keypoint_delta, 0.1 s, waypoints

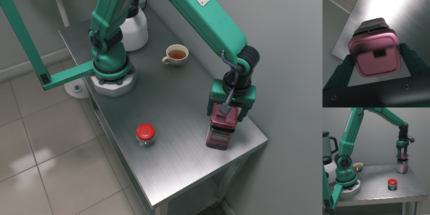R 195 665 446, 0 100 0, -97 0 23, 81. Camera 815, 1 82 58, 100 -1 0

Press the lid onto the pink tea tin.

R505501498483500504518500495
